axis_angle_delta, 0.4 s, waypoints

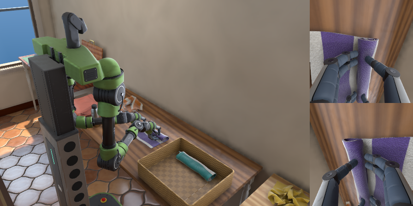R 512 -84 838, 55 0 -84, -84 1 -55, 16, tips 0 -17 145, 12 16 146, -12 16 146. L 506 75 836, 55 0 -84, 84 0 55, 16, tips 0 17 146, 12 -16 147, -12 -16 147. Base. Camera -475 -1191 1920, 57 66 -48, 76 -65 1

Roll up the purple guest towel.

right position: -0.2 0.1 0.0; rotation: 0.02 0.98 0.20 2.8; gripper: 1.4; thumb: 0.0 0.1 0.0; index: 0.0 -0.1 0.0; middle: 0.0 -0.1 0.0
left position: -0.2 -0.1 0.0; rotation: 0.02 0.98 -0.18 2.7; gripper: 1.4; thumb: 0.0 0.0 0.0; index: 0.0 0.0 -0.1; middle: 0.0 0.1 0.0
